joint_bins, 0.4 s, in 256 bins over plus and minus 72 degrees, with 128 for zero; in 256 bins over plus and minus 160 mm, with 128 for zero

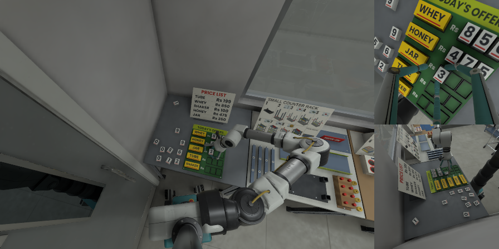R joints 83 68 -120 113 -100 41 -25, 382 -212 34, 11 30 -95, -33 -89 -32, 50, tips 0 -34 200, 26 16 200, -25 16 199. Torso joints 449. Base. Camera 42 -18 1154, 45 -5 -89, -12 -99 0

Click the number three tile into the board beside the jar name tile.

136 124 126 132 124 138 139 82 128 128 128 131 128 128 125 128 128 128 128 128 128
